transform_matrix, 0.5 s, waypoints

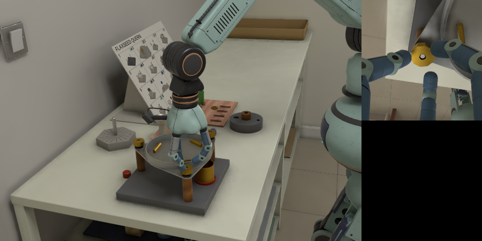R 397 422 137, 1 0 -100, -31 -95 0, 31, tips 0 -23 146, 28 4 146, -8 18 143. Base. Camera 87 1248 647, 33 -85 -41, -94 -34 -5
matrix: 0.950 -0.312 0.005 0.397 -0.312 -0.950 -0.002 0.422 0.005 0.000 -1.000 0.137; gripper: 0.031; thumb: 0.000 -0.023 0.146; index: 0.028 0.004 0.146; middle: -0.008 0.018 0.143
base: 0.000 0.000 0.000

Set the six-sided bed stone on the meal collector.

matrix: 0.927 -0.355 0.118 0.544 -0.360 -0.933 0.022 0.308 0.102 -0.063 -0.993 0.169; gripper: 0.028; thumb: 0.000 -0.022 0.146; index: 0.019 0.011 0.146; middle: -0.019 0.011 0.147
